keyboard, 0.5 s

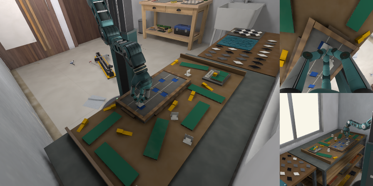R -31 483 531, -15 99 0, -72 -11 69, 2, tips 0 -10 154, 8 4 152, -8 4 153. Base. Camera 563, -4 64 77, 100 7 0

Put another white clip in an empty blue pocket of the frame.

> d1 f7 x2
